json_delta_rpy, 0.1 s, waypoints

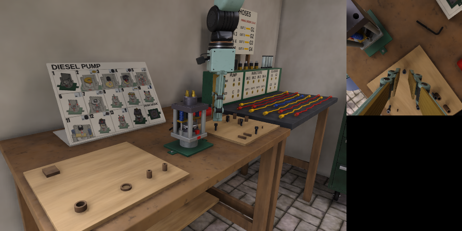R 631 -247 69, 0 0 -100, 73 -69 0, 27. Camera 141 435 283, 71 -65 -26, -68 -74 1

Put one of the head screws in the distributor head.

{"arm": {"position": {"x": 0.2, "y": -0.2, "z": -17.2}, "rotation": {"roll": -0.1, "pitch": -0.2, "yaw": 0.2}}}
